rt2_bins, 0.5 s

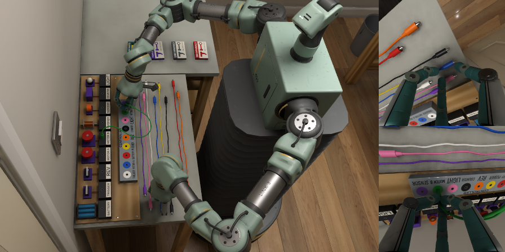R 542 -107 73, 20 17 -96, 47 85 25, 0, tips 0 -13 145, 4 2 145, -5 4 145. L 423 262 41, 0 4 -100, 2 100 4, 30, tips 0 38 147, 13 -8 147, -14 -8 147. Base. Camera 534 718 1297, -16 -51 -85, -99 10 12

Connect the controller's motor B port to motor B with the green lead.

0 128 128 128 128 128 128 242 128 115 132 141 135 136 113 136 136 128 128 128 128 128 128 201 128 128 128 128 128 128 128 128 128 128 128 128
